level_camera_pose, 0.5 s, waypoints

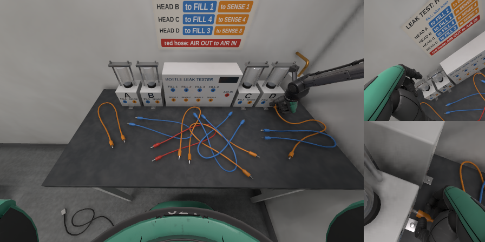R 484 476 473, -30 89 36, 94 33 -4, 0, tips 20 36 106, 19 57 108, 7 45 63, -10 44 55, -22 42 51. L -116 -16 306, 0 100 -1, 0 -1 -100, 72, tips 15 12 123, 15 -106 124, 6 -44 74, -10 -40 66, -22 -39 60. Base. Head 0 47. Camera 1350, 0 78 63, 100 0 0
R621619368470589536594533496000t500500500i500500500m500500500r500500500l500500500 L471496326500600499500499400072t500500500i500500500m500500500r500500500l500500500 B500500500 E500500

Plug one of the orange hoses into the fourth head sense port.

R620619363470588537594533499000t499513492i503485490m500501498r500500499l500501499 L471496325500600500500500400072r500500501 B499500499
